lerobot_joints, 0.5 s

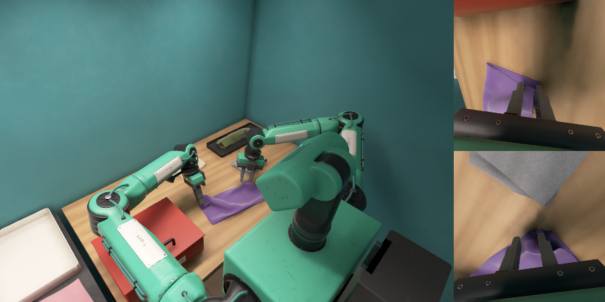R joints 106 67 -112 121 97 -73 94, 479 -301 30, 1 17 -99, -67 -73 -13, 29. L joints 92 5 -99 78 -63 91 -30, 520 -74 29, -42 1 -91, 89 -18 -41, 19. Torso joints 544. Base. Camera -63 374 841, 56 -56 -61, -69 -72 3
{"right_j1.pos": 106.5, "right_j2.pos": 67.5, "right_j3.pos": -112.1, "right_j4.pos": 121.4, "right_j5.pos": 97.4, "right_j6.pos": -73.0, "right_j7.pos": 93.6, "right_grip.pos": 26, "left_j1.pos": 92.4, "left_j2.pos": 5.5, "left_j3.pos": -98.6, "left_j4.pos": 77.8, "left_j5.pos": -62.7, "left_j6.pos": 90.9, "left_j7.pos": -30.3, "left_grip.pos": 17, "t1.pos": 544.2, "forward.pos": 0.0, "left.pos": 0.0, "turn_left.pos": 0.0}

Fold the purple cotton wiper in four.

{"right_j1.pos": 110.7, "right_j2.pos": 68.0, "right_j3.pos": -111.6, "right_j4.pos": 121.4, "right_j5.pos": 98.6, "right_j6.pos": -76.6, "right_j7.pos": 90.0, "right_grip.pos": 33, "left_j1.pos": 94.7, "left_j2.pos": 6.5, "left_j3.pos": -97.3, "left_j4.pos": 76.3, "left_j5.pos": -63.2, "left_j6.pos": 91.3, "left_j7.pos": -31.2, "left_grip.pos": 21, "t1.pos": 543.6, "forward.pos": 0.0, "left.pos": 0.0, "turn_left.pos": 0.0}
